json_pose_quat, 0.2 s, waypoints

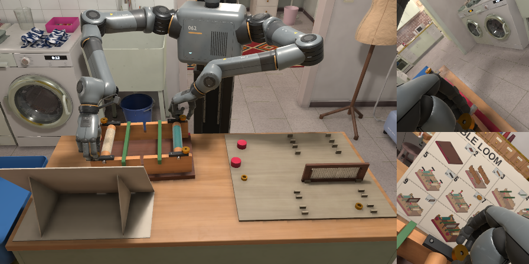R 696 -280 127, 4 0 -100, 98 19 4, 24, tips 16 25 123, 25 67 124, 6 66 124, -13 40 66. L 404 -46 128, 1 -4 -100, 0 100 -4, 25, tips 17 -24 124, 25 -64 125, 6 -65 124, -13 -40 66. Base. Camera 1439 228 839, -79 -16 -60, -21 98 1
{"right": {"position": [0.696, -0.280, 0.127], "rotation": [0.015, 0.636, 0.771, 0.012], "gripper": 0.024, "thumb": [0.016, 0.025, 0.123], "index": [0.025, 0.067, 0.124], "middle": [0.006, 0.066, 0.124], "ring": [-0.013, 0.040, 0.066]}, "left": {"position": [0.404, -0.046, 0.128], "rotation": [0.003, 0.002, 1.000, -0.020], "gripper": 0.025, "thumb": [0.017, -0.024, 0.124], "index": [0.025, -0.064, 0.125], "middle": [0.006, -0.065, 0.124], "ring": [-0.013, -0.040, 0.066]}, "base": [0.000, 0.000, 0.000]}

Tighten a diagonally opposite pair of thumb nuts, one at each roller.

{"right": {"position": [0.697, -0.280, 0.127], "rotation": [0.019, 0.816, 0.577, 0.011], "gripper": 0.006, "thumb": [0.018, 0.038, 0.121], "index": [0.025, 0.060, 0.123], "middle": [0.006, 0.060, 0.122], "ring": [-0.013, 0.040, 0.061]}, "left": {"position": [0.406, -0.045, 0.128], "rotation": [-0.006, 0.343, 0.939, -0.021], "gripper": 0.006, "thumb": [0.018, -0.038, 0.120], "index": [0.025, -0.058, 0.123], "middle": [0.006, -0.062, 0.122], "ring": [-0.013, -0.040, 0.064]}}
